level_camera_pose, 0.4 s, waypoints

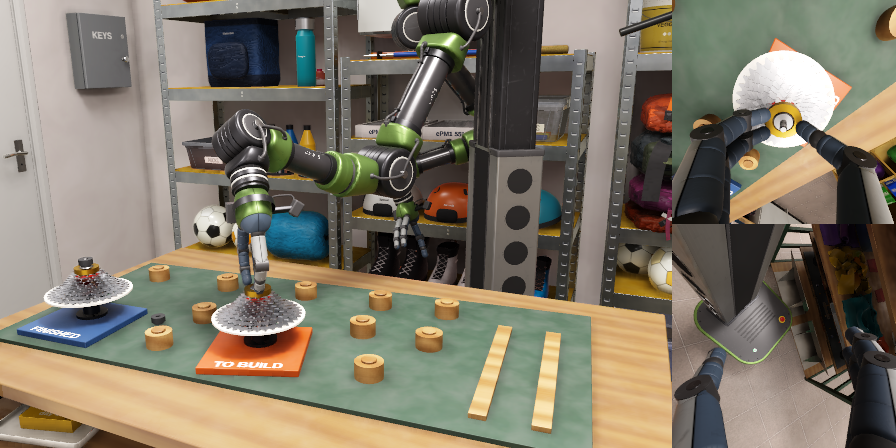R 218 508 1703, 8 82 -56, -58 -42 -70, 126, tips 0 -75 146, 12 74 147, -12 74 147. L -136 325 922, 0 100 0, 32 0 -95, 27, tips 0 22 144, 12 -23 145, -12 -22 146. Base. Camera 1352, 0 24 97, 100 2 0
R555627676508582444442458430126t500500500i500500500m500500500 L466581480500600500532500405027t500500500i500500500m500500500 B500500500

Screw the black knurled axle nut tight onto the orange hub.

L459578484500600500524500403049t500510502i500492501m500492501
